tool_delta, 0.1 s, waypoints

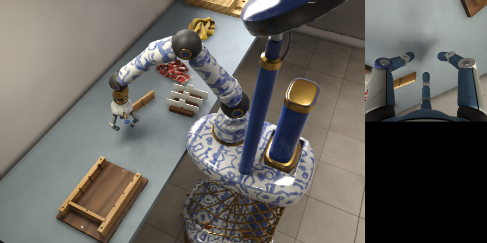R -260 1117 959, -6 100 4, -98 -7 18, 56, tips 0 -36 147, 31 18 146, -31 18 147. Base. Camera 1232, 0 76 65, 100 1 0

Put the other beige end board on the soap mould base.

R439494501503501522500t500500499i500500500m501500500 B500500500
